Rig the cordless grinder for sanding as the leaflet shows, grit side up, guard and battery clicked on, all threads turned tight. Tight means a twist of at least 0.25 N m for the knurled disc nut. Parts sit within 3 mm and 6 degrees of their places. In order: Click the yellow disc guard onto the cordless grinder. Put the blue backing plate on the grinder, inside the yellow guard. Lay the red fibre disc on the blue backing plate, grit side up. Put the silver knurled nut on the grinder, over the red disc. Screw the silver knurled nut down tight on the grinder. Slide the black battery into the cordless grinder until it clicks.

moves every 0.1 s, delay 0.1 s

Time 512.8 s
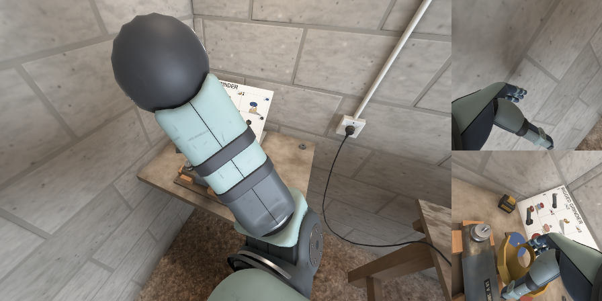C545 R483620365508600498486503599080t512490603i518584605m503586605r489580602e485517295 L383594263494600499585505448081t513511603i518411604m503410605r490410602e426516191 E442545

R466498496495459502500
R467499496495460501500
R471500497496464501500
R480506497497475501500t499513502i498485502r501496501
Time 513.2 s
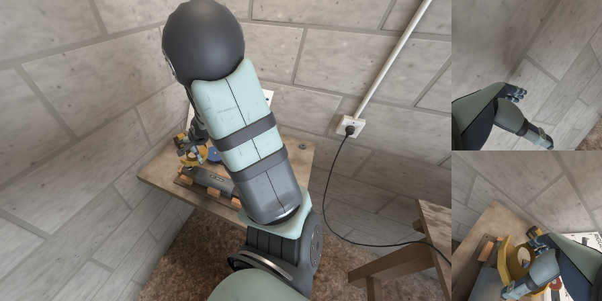C545 R469620363508600495434509574080t512490603i518584605m503586605r489580602e494515304 L383594263494600499585505448081t513511603i518411604m503410605r490410602e426516191 E442545

R490509498499487501500
R497506498
R500501498500499500500
Rr502497500
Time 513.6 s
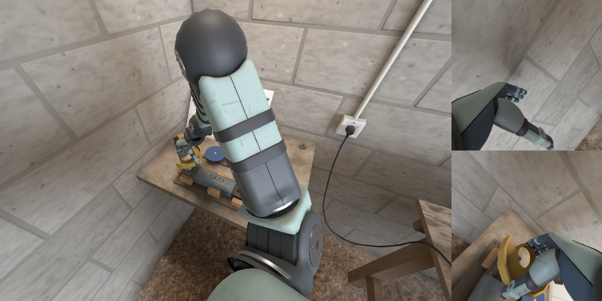C545 R465623363508600495422509561080t513490603i518584605m503586606r489580603e496518311 L383594263494600499585505448081t513511603i518411604m503410605r490410602e426516191 E442545

hold
hold
hold
hold
R501503500498498498500
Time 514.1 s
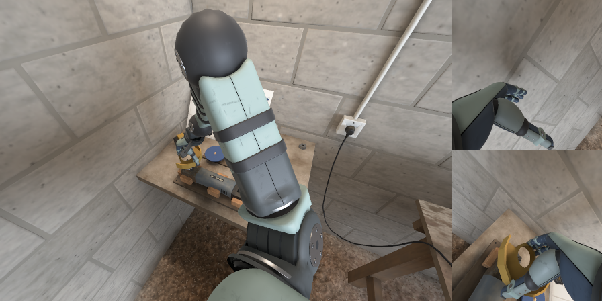C545 R465623363508600494422510561080t513490603i518584605m503586606r490580603e496518311 L383594263494600499585505448081t513511603i518411604m503410605r490410602e426516191 E442545

R501509501496497497500
R501516501
R501521501499499499500
R501521499
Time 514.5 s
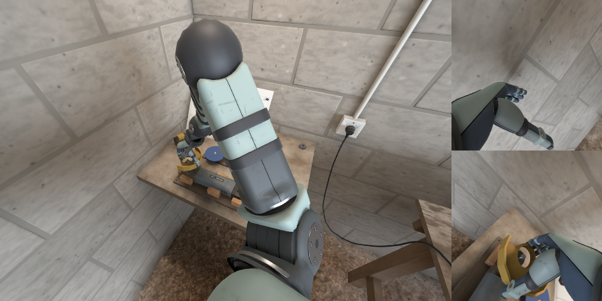C545 R465628363511599491420514559080t513490603i518584605m503586606r490580603e495521314 L383594263494600499585505448081t513511603i518411604m503410605r490410602e426516191 E442545

R500518499
R500513498
R501509498
R501506499
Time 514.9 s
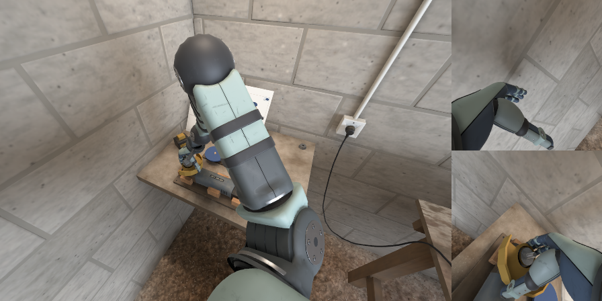C545 R465635363512599491420515558080t513490603i518584605m503586606r490580603e492526319 L383594263494600499585505448081t513511603i518411604m503410605r490410602e426516191 E442545

R500503500
R500501499
hold
hold
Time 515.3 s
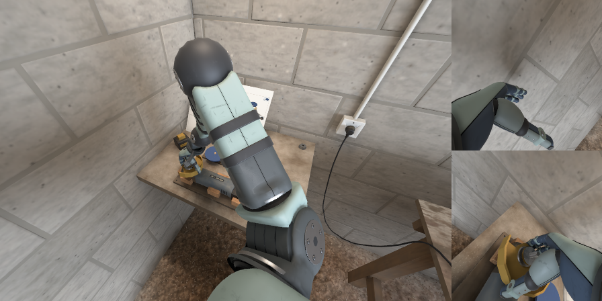C545 R465637364512599491420515558080t513490603i518584605m503586606r490580603e492527320 L383594263494600499585505448081t513511603i518411604m503410605r490410602e426516191 E442545

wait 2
R501501499t498522502i498478502m501486500r500495500
R501502499t498526502i498475501m501485500
R501504499t498527502r500494501
R500506500
R501508500
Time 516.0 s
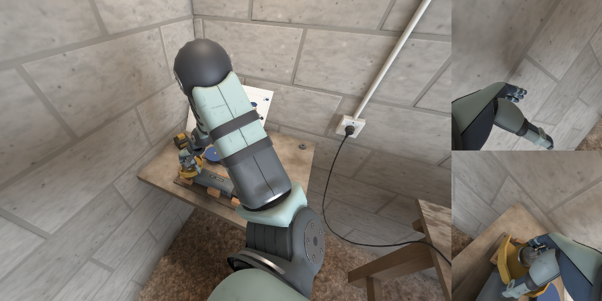C545 R465637364511599492420514558080t513491603i518584605m503586605r489580603e491527321 L383594263494600499585505448081t513511603i518411604m503410605r490410602e425516192 E442545

R501510500
R501512500
R501512500t500534501i499479502m500488500r501497500
R501512500
